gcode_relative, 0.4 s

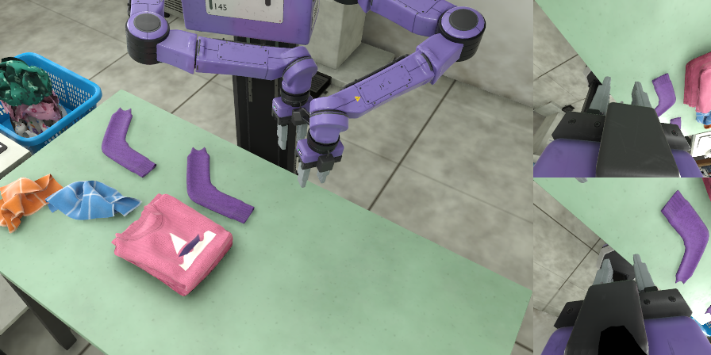R 324 166 941, 16 0 -99, 54 -83 9, 39. L 434 238 941, -1 -11 -99, 55 -83 8, 40. Base. Camera 1197 312 1835, -63 -15 -76, -23 97 0

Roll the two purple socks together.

M100 (base) -1.7 0.2 -11.6
